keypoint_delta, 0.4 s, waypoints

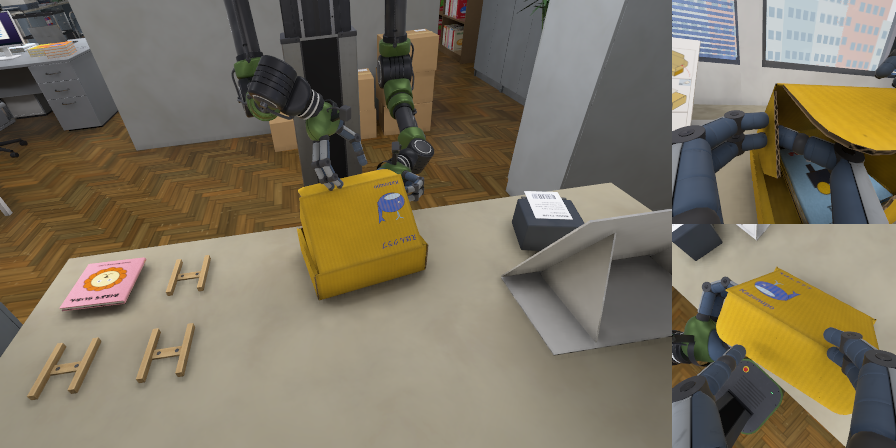R -5 384 693, 39 89 -25, -60 4 -80, 88, tips 0 -52 145, 12 51 147, -12 55 145. L 99 452 680, -6 -8 -99, -100 2 6, 2, tips 0 -3 126, 12 -23 131, -12 -23 130. Base. Camera 595, -5 61 79, 100 8 0

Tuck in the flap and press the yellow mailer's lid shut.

R493505487502495490530480487t500501500i500500500m500487503 L499498499504498499495498499t500496497i500505498m500507497 B500500500
